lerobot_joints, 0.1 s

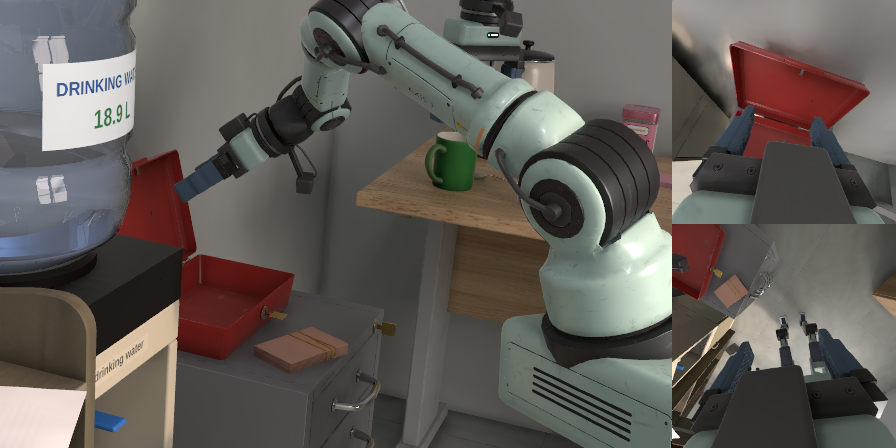R joints -52 33 -22 84 -10 70 35, 361 41 361, 0 0 -100, 0 -100 0, 94. L joints 17 50 24 77 -110 59 113, 581 349 214, 50 61 -62, 79 -61 4, 81. Torso joints 288. Camera -888 867 660, 85 -43 -30, -43 -90 9
{"right_j1.pos": -51.6, "right_j2.pos": 32.5, "right_j3.pos": -22.0, "right_j4.pos": 83.6, "right_j5.pos": -10.2, "right_j6.pos": 69.9, "right_j7.pos": 34.8, "right_grip.pos": 100, "left_j1.pos": 16.9, "left_j2.pos": 49.8, "left_j3.pos": 24.3, "left_j4.pos": 77.0, "left_j5.pos": -109.5, "left_j6.pos": 58.9, "left_j7.pos": 113.2, "left_grip.pos": 86, "t1.pos": 287.6}

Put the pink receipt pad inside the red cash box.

{"right_j1.pos": -51.6, "right_j2.pos": 32.5, "right_j3.pos": -22.0, "right_j4.pos": 83.6, "right_j5.pos": -10.2, "right_j6.pos": 69.9, "right_j7.pos": 34.8, "right_grip.pos": 100, "left_j1.pos": 15.3, "left_j2.pos": 50.4, "left_j3.pos": 27.0, "left_j4.pos": 78.2, "left_j5.pos": -97.5, "left_j6.pos": 69.0, "left_j7.pos": 122.1, "left_grip.pos": 86, "t1.pos": 287.6}
